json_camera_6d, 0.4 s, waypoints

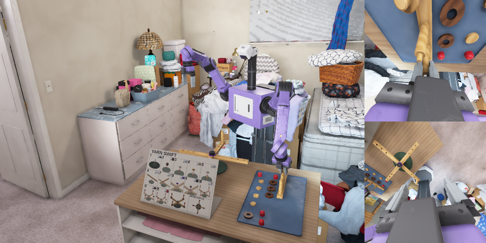R 44 -253 1934, 6 94 34, -52 -27 81, 94. L 589 289 1662, 33 71 62, -77 -18 62, 17. Base. Camera 1770, -6 -94 -34
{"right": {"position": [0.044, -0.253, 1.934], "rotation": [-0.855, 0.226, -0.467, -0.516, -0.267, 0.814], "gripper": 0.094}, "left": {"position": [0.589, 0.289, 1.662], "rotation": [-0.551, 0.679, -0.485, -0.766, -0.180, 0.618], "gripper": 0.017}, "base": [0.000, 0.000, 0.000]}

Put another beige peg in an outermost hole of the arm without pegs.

{"right": {"position": [0.044, -0.253, 1.934], "rotation": [-0.855, 0.226, -0.467, -0.516, -0.266, 0.814], "gripper": 0.094}, "left": {"position": [0.556, 0.234, 1.648], "rotation": [-0.662, 0.645, -0.381, -0.644, -0.229, 0.730], "gripper": 0.007}, "base": [0.000, 0.000, 0.000]}
